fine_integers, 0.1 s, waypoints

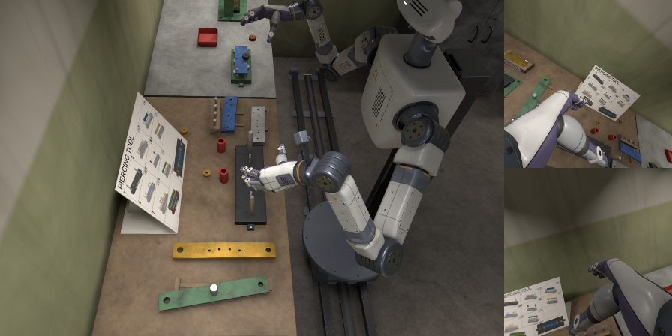R 483 -356 400, 63 60 -49, 77 -56 31, 96, tips 15 -12 123, 21 106 124, 4 106 125, -13 107 122, -28 104 102. L 518 257 414, 18 -87 -46, -85 -37 36, 96, tips 15 12 123, 21 -106 124, 4 -106 125, -13 -107 122, -28 -104 102. Base. Camera 634 904 1219, -8 -61 -79, -100 8 4
48334,-35573,39964,-21578,-13612,-14614,9600,1493,-1202,12307,2111,10565,12424,394,10634,12532,-1255,10669,12162,-2815,10437,10222,51821,25746,41366,19253,-9802,8209,9600,1503,1196,12309,2112,-10563,12425,398,-10616,12531,-1256,-10690,12154,-2815,-10436,10223,0,0,0

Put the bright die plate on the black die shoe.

48296,-34854,40173,-21622,-13677,-14594,9600,1492,-1200,12307,2112,10562,12425,393,10631,12533,-1256,10666,12164,-2815,10434,10224,51841,26479,41203,19194,-9763,8232,9600,1500,1196,12309,2112,-10563,12425,398,-10616,12531,-1257,-10692,12153,-2816,-10436,10223,445,6689,1732
